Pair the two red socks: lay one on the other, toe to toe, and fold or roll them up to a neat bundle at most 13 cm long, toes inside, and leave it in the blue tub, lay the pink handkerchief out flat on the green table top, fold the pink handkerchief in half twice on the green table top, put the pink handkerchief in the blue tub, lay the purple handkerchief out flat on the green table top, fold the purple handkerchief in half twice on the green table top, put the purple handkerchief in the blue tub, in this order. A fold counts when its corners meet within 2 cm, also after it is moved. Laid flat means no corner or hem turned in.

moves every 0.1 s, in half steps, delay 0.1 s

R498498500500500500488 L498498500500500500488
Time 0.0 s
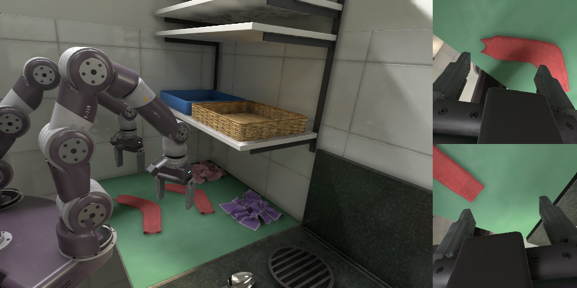C519 R474610424499600500592501460094e434510387 L423609480501600500592500460094e374519444

R486504515500482498500 L480504500502518500500
R468514542501454494487 L453516500504546501477
R456520560504434493500 L434522500506564501500
R451522565503428495489 L429522498505570503488
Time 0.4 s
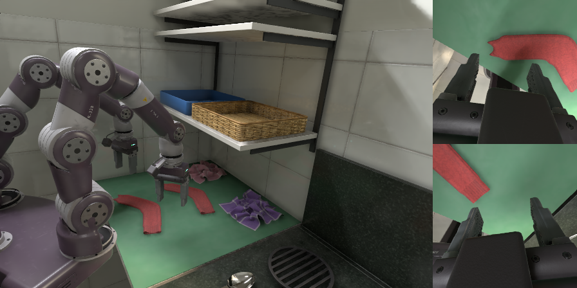C519 R469613431502600501599498487070e434510390 L415612481501600503577501436071e370517443

R451522565503428495500 L429522498507572504500
R453522565504428493488 L431524499507572504488
R453522565504428493500 L433524499505570503500
R451522565503428495488 L433524499505570503489
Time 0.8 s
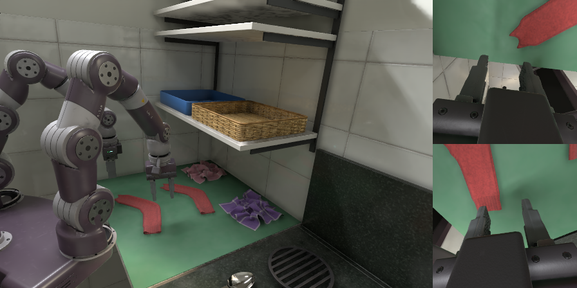C519 R459618445506600504592493538047e435512397 L401617481501600508535507407047e363514440

R451522565505428495500 L433522499507570504500
R451522565505428495489 L433522497507572504488
R451522565503428495500e497512551 L433524497507572504500
R453522565503426495500e494514554 L433524497507570504500
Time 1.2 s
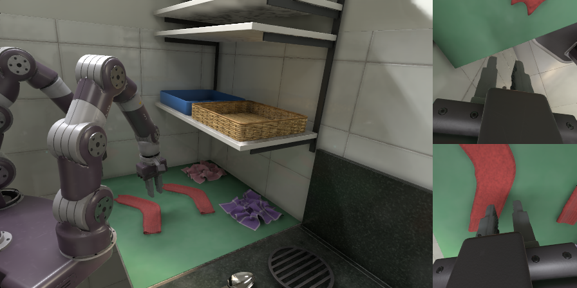C519 R449623458507599509561488579024e434515407 L387623481504599512483512402024e357513439

R464516549503446495500e494512538 L449516497505552503500
R481508522502474498500e497508516 L476506499502526502500
Re500502502
R500498498
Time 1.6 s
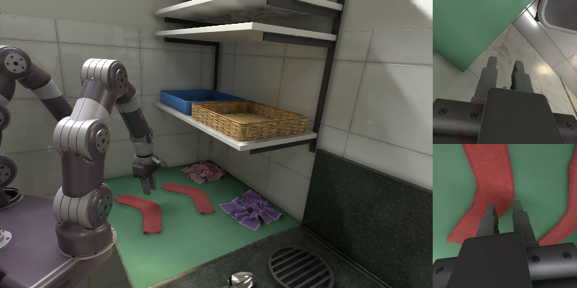C519 R445625465506599512539487591024e433516412 L380625481506599513460514409024e354512439

R500498498502500500500
hold
hold
L498498498
hold
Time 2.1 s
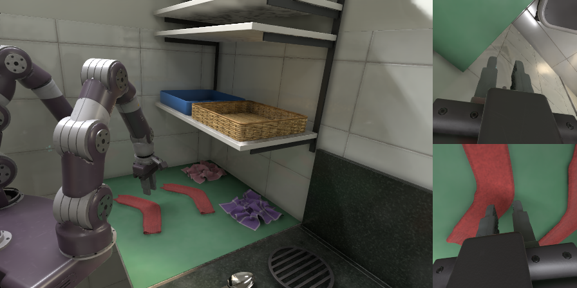C519 R445625464506599513539486591024e433516412 L380625481506599513461514409024e354512439

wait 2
B500501496
B502504486
B504508472
B506511459
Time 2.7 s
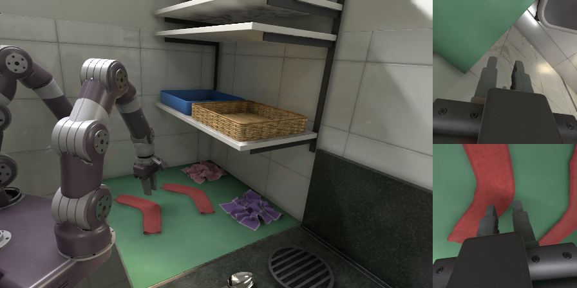C519 R447625463506599513543486589024e433516411 L383625482506599513457514411024e355512442

B507514447
B509517437
B510519430
B511520425
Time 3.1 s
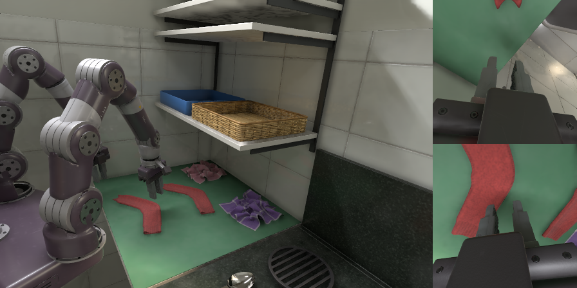C519 R454625456508599511558486580024e432516407 L395625486508599511442514420024e361512451

B511521424
L500498498 B511521424
B511519428
B510517435
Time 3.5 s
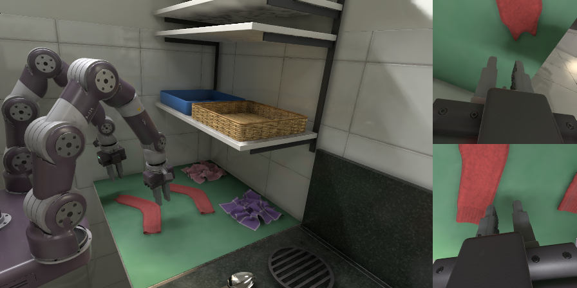C519 R462625446511599509574486566024e430516403 L411625488510599509426514435024e370512461

B508515444
B506512455
R498498498 B504509468
B502505482
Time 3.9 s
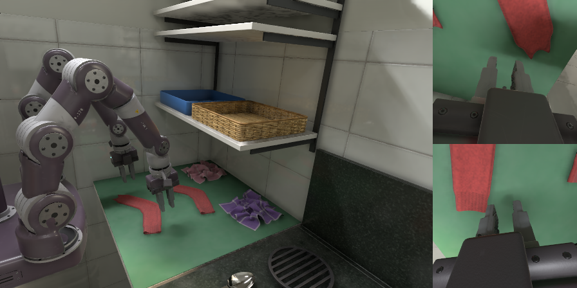C519 R466625439512599508582486555024e428516400 L421625487511599507417514445024e376512467

hold
hold
hold
hold
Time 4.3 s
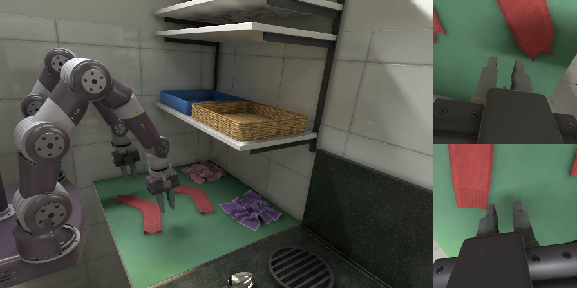C519 R466625438512599507583486554024e427516400 L421625487512599507417514446024e377512467

hold
R523510528507506506503 L536512512498480502504
R549524554513514513507 L575526523495458503507
R565532568517516516500 L596534530495448505500
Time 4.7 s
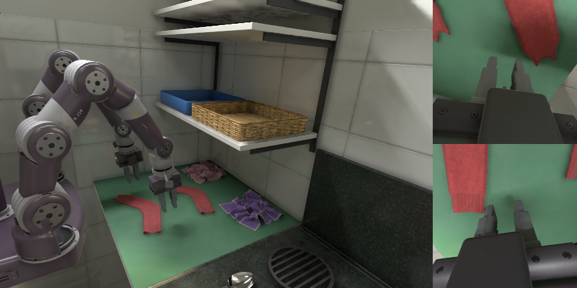C519 R470627443508599511586488549031e433519404 L428627489509599507425512435031e385515470

R565532568517516516503 L596534530495448505503
R561528567517518516500 L592530527495448503500
R559526566519518515504 L590530526496448501504
R559526566519516515500 L592530527495448503500
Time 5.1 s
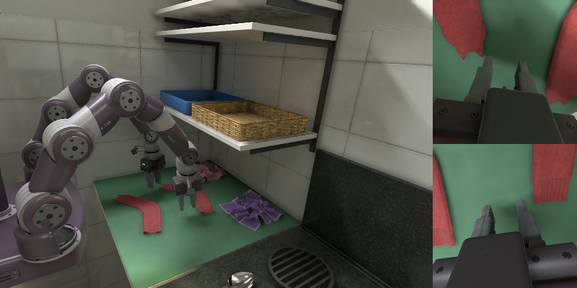C519 R484634458498597522593493537038e447530412 L449634495503600505454506411038e402527476

R556526564517516514500 L589530526495452503500
R536516541 L556520515498470500500
R511504515506504501500
L498496500500498498500
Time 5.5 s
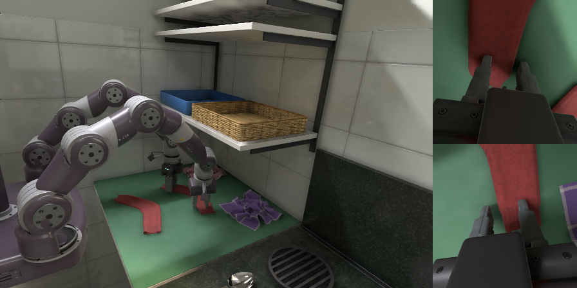C519 R492638467493595530595497530038e454538416 L461639499500600503476503403038e411536479

hold
hold
hold
hold
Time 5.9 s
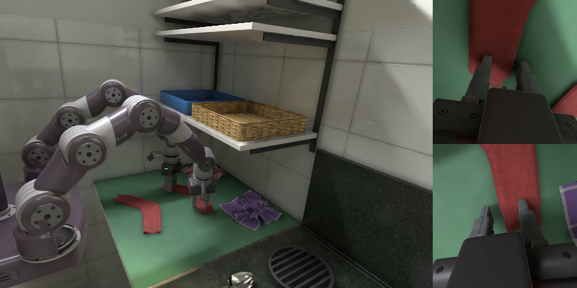C519 R492638467494595530595497530038e454538416 L461639499500600503476503403038e411536479

R498506500500498500500 L494506499500502498500
R496516499500494500500 L490514498500504498500
R498518500 L492516498
R498514500 L496514499
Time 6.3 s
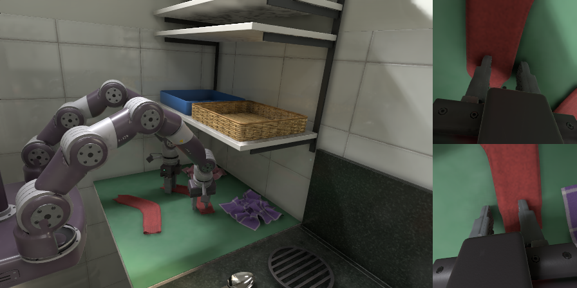C519 R492640467493595530595497533038e455540416 L460641499502600503474504403038e412536479

R498510500 L496516499
R498510502 L496520499
hold
hold
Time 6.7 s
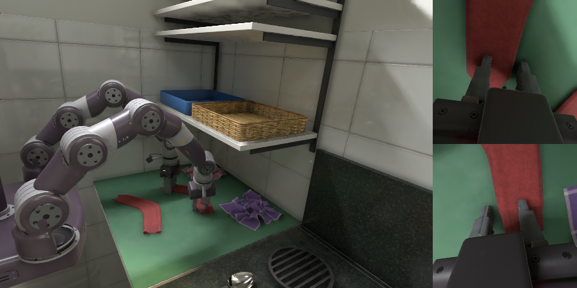C519 R492641467493595530595496532038e456541417 L460641499502600504474504403038e412537479

L496514499
R498508500500500502487 L496508499498500502487
R498506500500500500500 L496506499500500502500
R496506501500502498487 L497506497502500502476
R496506499501502496500 L495506495502500500500
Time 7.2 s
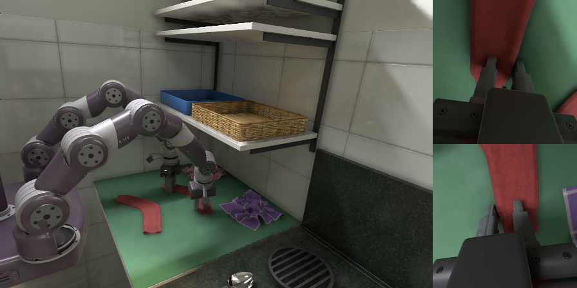C519 R492641467494595531595496532014e455540417 L460641499502600505474505403014e412536479

R492506498501502496493 L495508493502500498493
R492506498502502498493 L495506495504500499493
R492506498502500498500
R494504499
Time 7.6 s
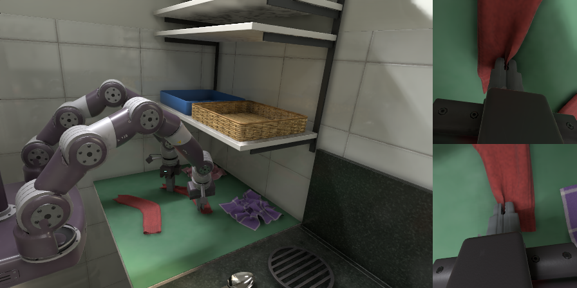C519 R492641467498595532595492531004e454539416 L460641499503600508474509404005e411536478

R494502499 L495502495
R494490499 L495490495
R495478497500500502495 L497478495
R497478497 L498478498500500500500
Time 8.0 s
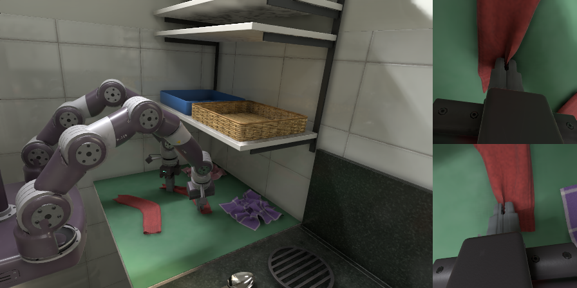C519 R492640467498595532595492531002e453538416 L460640499502600508474508404004e410534477

R498488500
hold
hold
hold
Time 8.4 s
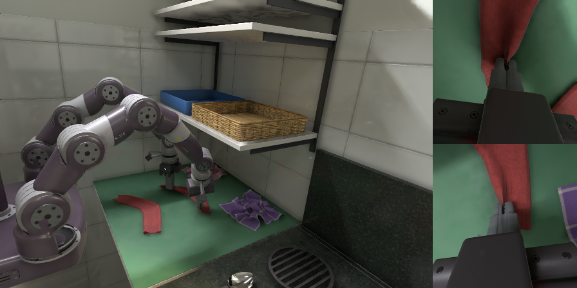C519 R492638467497595532595492531002e453537415 L460638498502600508474508404004e410534477

hold
R474470488502502490500 L480470487506500491500
R450444477502504482500 L463442473510502484500
R434430467502504482500 L451428464510502482500
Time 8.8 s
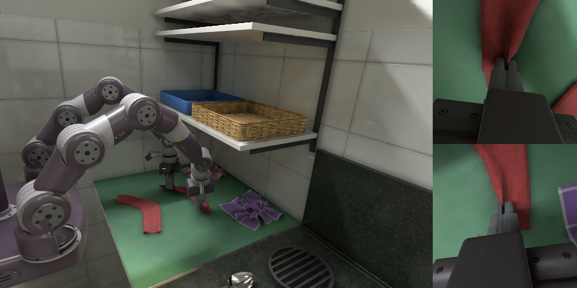C519 R489634466502594533595488530002e446530412 L458634497506599510475512404004e404527474

R432436464499504485500 L447434464507502485500
R435446461495504493500 L446444465
R434456457492504498500 L445456463
R433476452489504504500 L441476460495500505500
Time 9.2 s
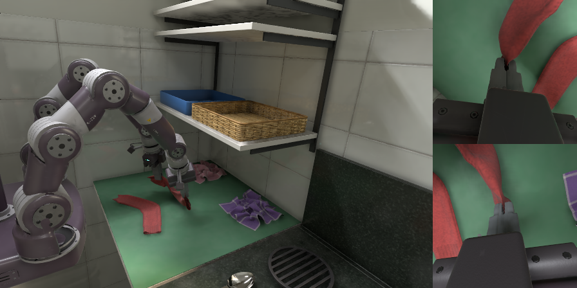C519 R475622458512594532594479527002e431518403 L447621490515598515475518405004e388516467

R434498448482506508500 L438496457492502510500
R440524448477506513500 L438522457489502514500
R448544449472508514500 L442542458486502515500
R453554455473508512500 L448552460486502515500
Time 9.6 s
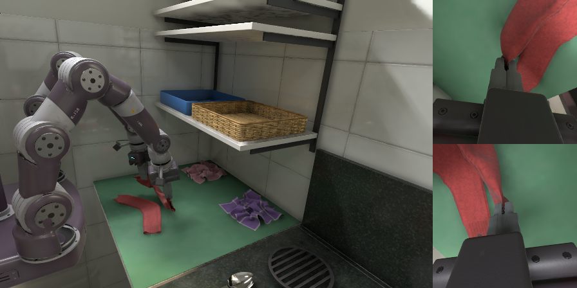C519 R462623447507598519596488525002e427516401 L434622481509599509473511404004e384515465

R454554457477506511500 L451550462487502513500
R461546465484504509500 L456544468490502510500
R466540470489504506500 L463538471
R469536473491502502500 L469536475498500502500
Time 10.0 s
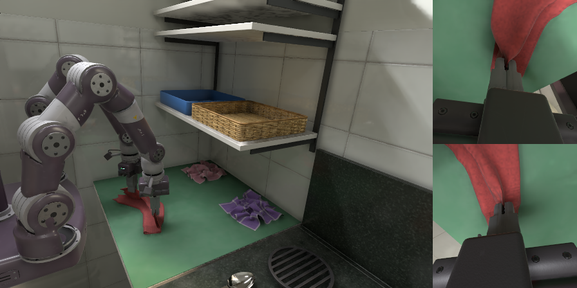C519 R454634439500600504597499522002e429519406 L425633474501600501471501404004e388517465

R472530477494502501518 L474530478498500502516
R477518485 L482518480
R481506492500500500523 L489504483500500500520
R482498496 L491498484
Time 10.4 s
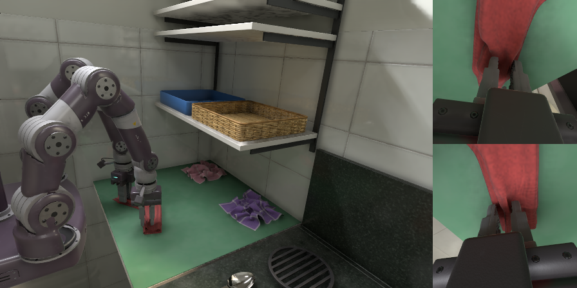C519 R449639435500600500598500521035e429521408 L420638469500600500471500404035e390518464

R482492496 L493494484
R491476494 L496478491
R503458488500502500497 L498462498500494500503
R520452464500504500500 L495464505500470500500
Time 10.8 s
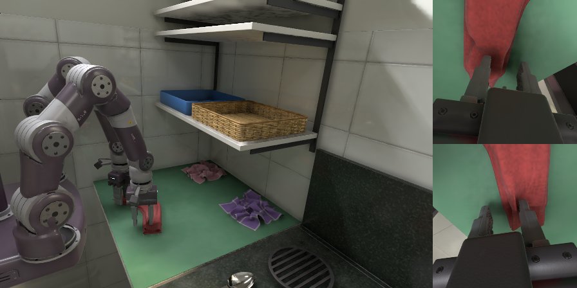C519 R446636434500600500598500521039e425518404 L419635467500600500471500404043e386516462

R541456437500506500500 L492476510500444500500
R550462421498506500500 L489486514500432500500
R553462418498506500495 L488490516500430500504
R553462418498506500500 L488490516500430500500
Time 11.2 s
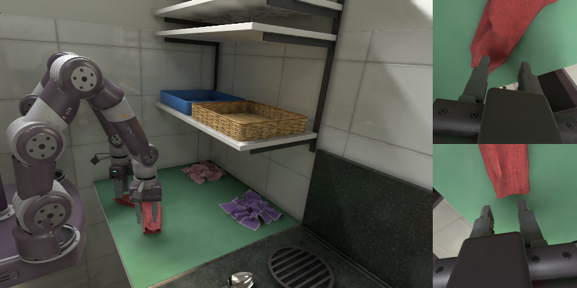C519 R455627421500600501598500518032e424513392 L418630469500600500511500401047e381514463

R553462418498506500497 L488490516500430500503
R553462418496506499500 L488490516502430500500
R554464416496508499500 L488490516502430500500
R554464416496508499500 L488490516500430500500
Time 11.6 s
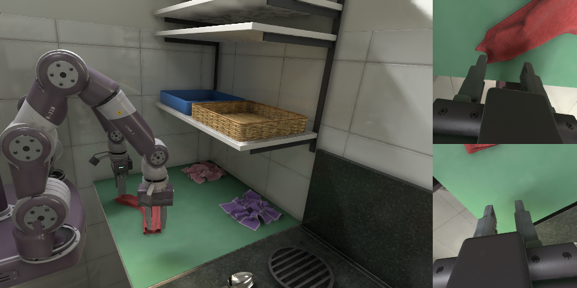C519 R466619404499600501599501513029e423511384 L415629473500600500559500419050e378513464

R554462416496506499495 L488490516500430500504
R553462418498506498500 L488490516502430500500
R550466423498506498500 L491490514502434500500
R532478450496504499500 L494494509500458500500
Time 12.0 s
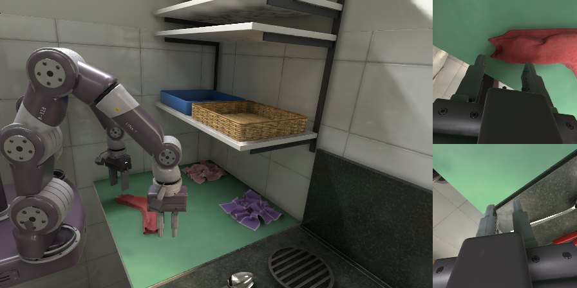C519 R478612388500600502600500508024e425511380 L413627476500600500591500459054e375512464

R511492480
R501498496
R500498500
L498504500
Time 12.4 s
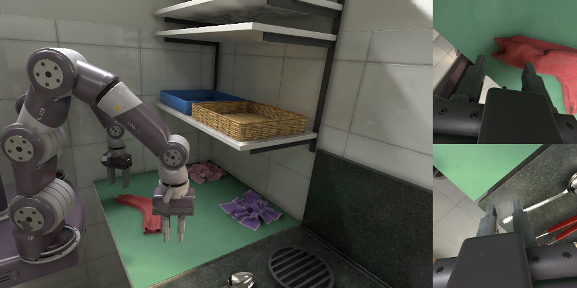C519 R481610383500600500600500507024e425511379 L413626477500600500596500470054e375512464

L498538498499502496500
L497572495497502493500
L497568497
L498546500
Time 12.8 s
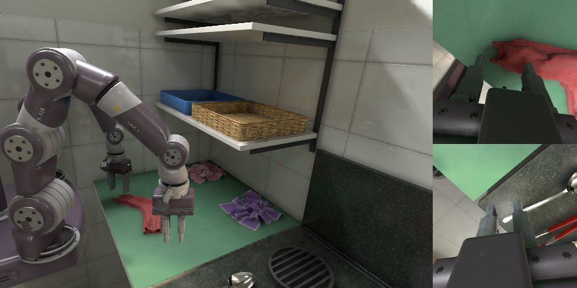C519 R481610383500600500600500507024e425511379 L413636476503600499595497470054e384517468

L498524500500500498500
L496512499
L496506499
L498506500
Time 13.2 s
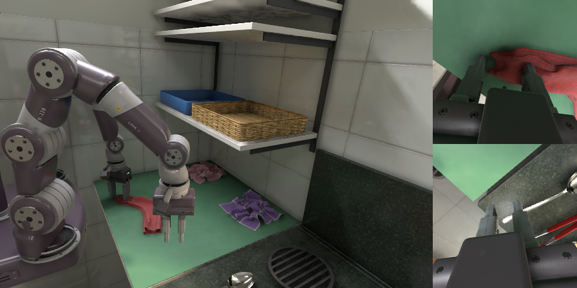C519 R481610383500600500600500507024e425511379 L413641476504600499595496470054e387519469

L502504498
L507504495500500500490
L509504496
L509506496500500500490
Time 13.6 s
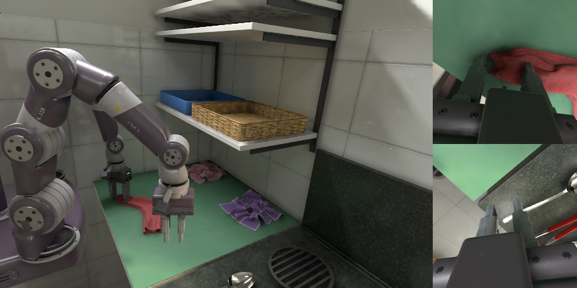C519 R481610383500600500600500507024e425511379 L414641476505600499595495470043e387519469

L511504496498502500500
L509504496498502500490
L513504495498500498490
L511506496499500496490
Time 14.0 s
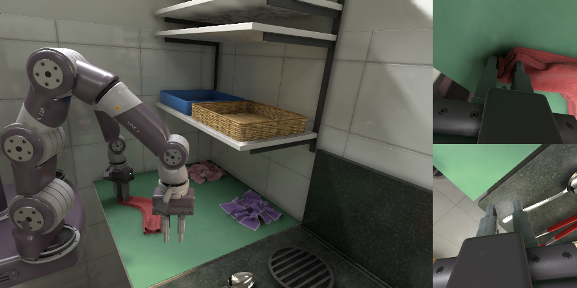C519 R481610383500600500600500507024e425511379 L416641475506600498595494469023e388519468

L511504494497500493490
L511504494496500491491
L507506497498500491494
L502506500497500493500
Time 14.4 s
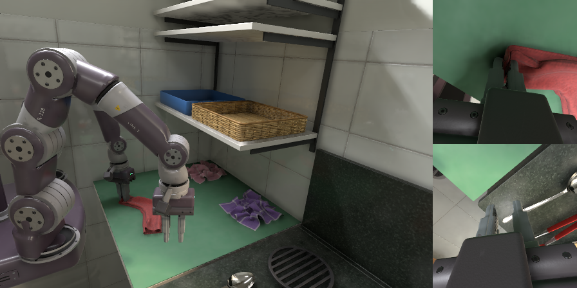C519 R481610383500600500600500507024e425511379 L419641474512599496594488470007e387520468

L500504500
L500500500
L500488500
L500478500
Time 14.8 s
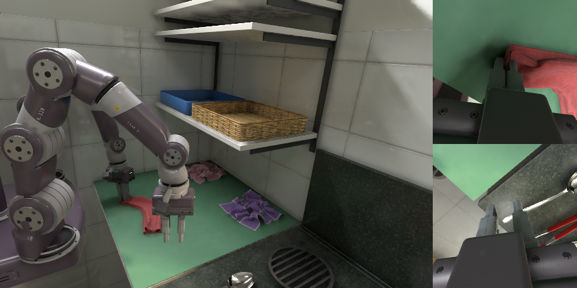C519 R481610383500600500600500507024e425511379 L419640474514599496594486470006e385520468

L498482500
hold
hold
hold
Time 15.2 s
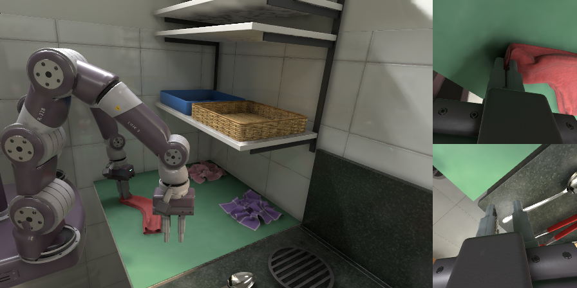C519 R481610383500600500600500507024e425511379 L419638474514599496594486470006e383518467

L521474486504516511500
L544450477508532520500
L557444472510544519500
L561450466508550512490
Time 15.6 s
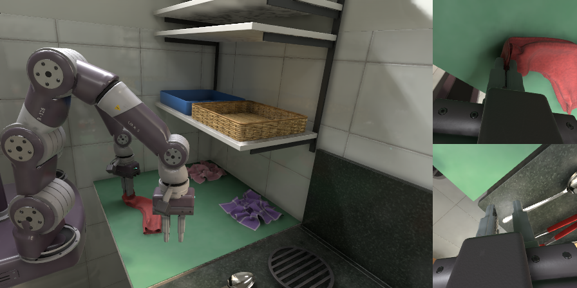C519 R481610383500600500600500507024e425511379 L427630470503600499587497451006e386516464

L562460459503554505500
L562476452500558500500
L561498448498562500500
L559518446498564500500
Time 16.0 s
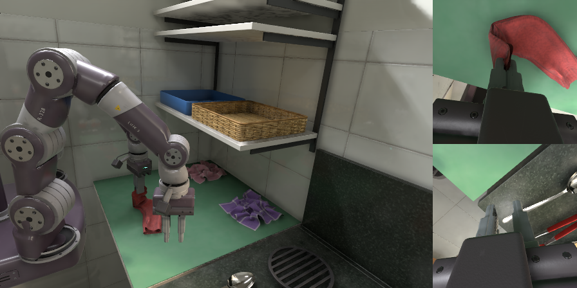C519 R481610383500600500600500507024e425511379 L440625460500600500560501420005e392518459

L550532450498554500500
L538540457498540498500
L527544463498528498500
L520542467498520498510
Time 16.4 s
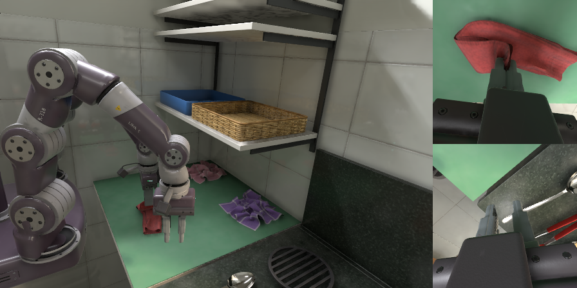C519 R481610383500600500600500507024e425511379 L449633451499600500533500405005e402524454

L512526476498510498509
L506508483498504498516
L503498488
L501498488500500500521
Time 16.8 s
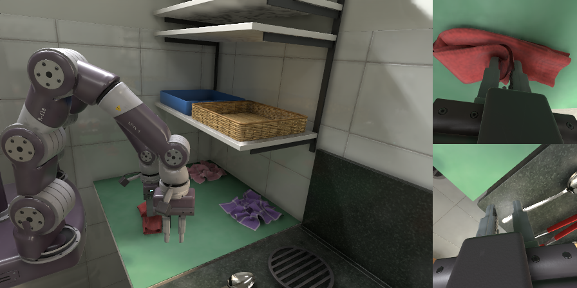C519 R481610383500600500600500507024e425511379 L451636447500600500528500404027e405527452

L501498486
L503498484
L505496477
L507494469
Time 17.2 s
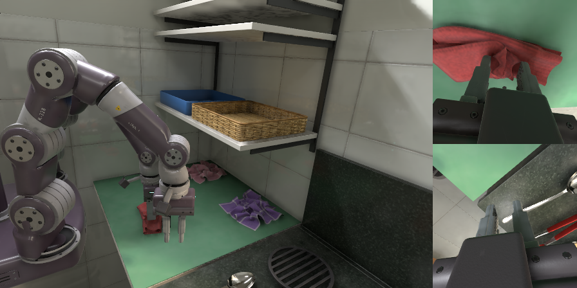C519 R481610383500600500600500507024e425511379 L452636443500600500528500404040e406528450

L507484471
L505474477500500498503
L503462478
L504458480
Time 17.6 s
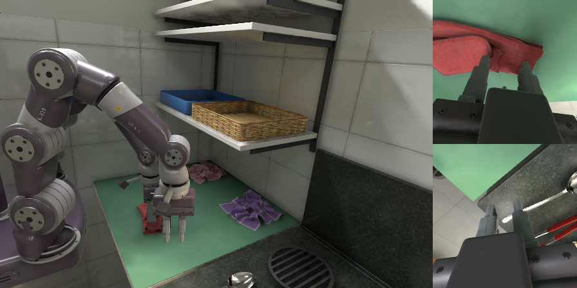C519 R481610383500600500600500507024e425511379 L454631437500600500528500404043e404526447

L503472486
L499490496
hold
hold
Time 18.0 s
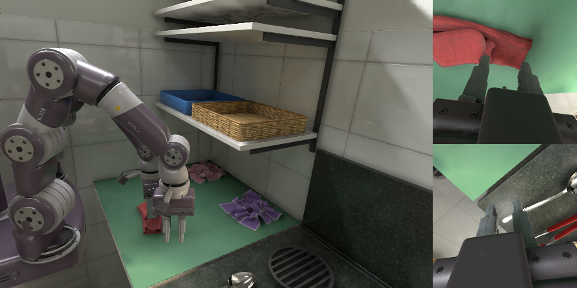C519 R481610383500600500600500507024e425511379 L455627435500600500528500404043e403525447

L498498502
hold
L498498502
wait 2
L502522482504500501500
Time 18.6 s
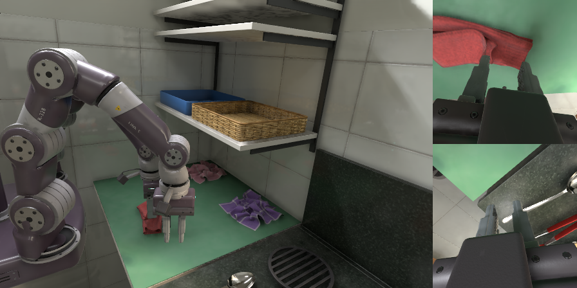C519 R481610383500600500600500507024e425511379 L455627435500600500528500404043e403525447

L508544465505500503500
L508548465506500501500
L505540479504500501500
L500532492
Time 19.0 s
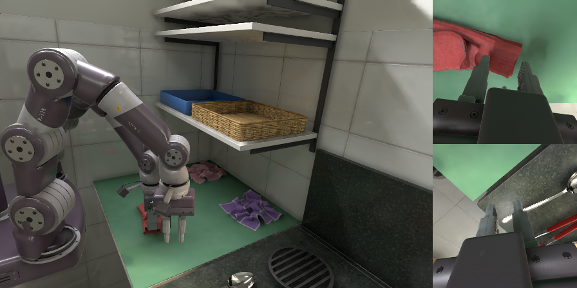C519 R481610383500600500600500507024e425511379 L456636429498600505528505404043e409532441

L498526498
L498518500
L498510500
L498506502
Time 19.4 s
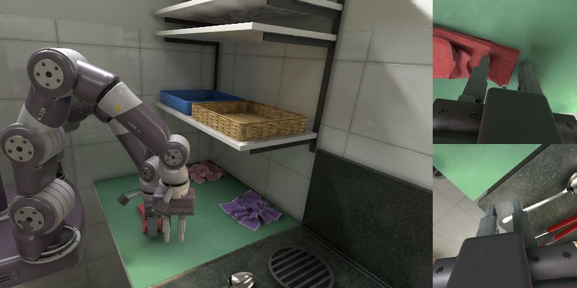C519 R481610383500600500600500507024e425511380 L456640429498600505528505404043e411534441

L498506502
L497504505
L496504509500500500488
L493506513
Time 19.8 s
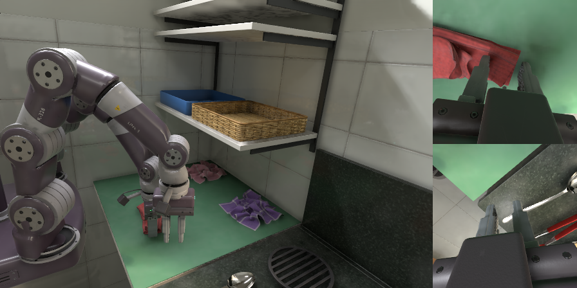C519 R481610383500600500600500507024e425511379 L456640429499600505528505404033e411534441

L493506515502500500488
L493506515504500501500
L493504513504500501490
L492506517507500504500
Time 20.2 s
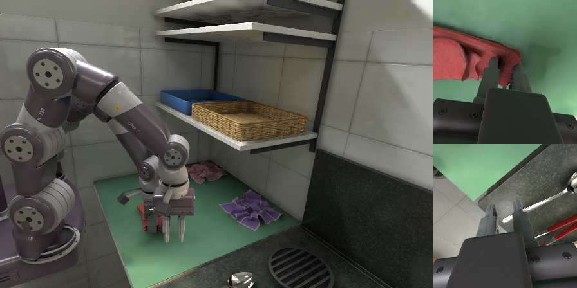C519 R481610383500600500600500507024e425511379 L456640432498600508528508404011e410534441

L495506515509500504494
L493506511507500504495
L494504507506500501500
hold
